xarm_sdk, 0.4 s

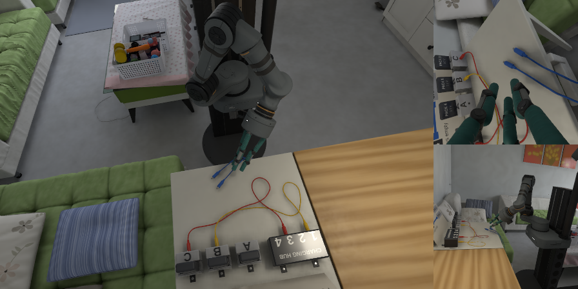R 455 -58 838, 50 -53 -69, -87 -33 -38, 25. Base. Camera 790 -115 1582, -50 0 -86, 15 99 -9
arm.set_servo_cartesian([455.5, -57.8, 838.1, -151.4, -38.4, -87.9])
arm.set_gripper_position(168)
base.move(0.0, 0.0, 0.0)

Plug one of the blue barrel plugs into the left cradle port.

arm.set_servo_cartesian([428.7, -82.8, 830.6, -152.4, -38.4, -96.5])
base.move(0.2, 0.0, 0.0)
